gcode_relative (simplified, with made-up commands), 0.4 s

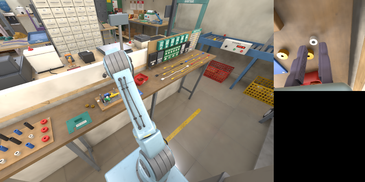R 639 -133 35, 0 -1 -100, 100 1 0, 21. Base. Camera 7 136 541, 60 -44 -67, -59 -81 0

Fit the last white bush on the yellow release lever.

G91 G1 X-2.4 Y0.4 Z-18.1 A0.0 B0.0 C0.2 S20.8
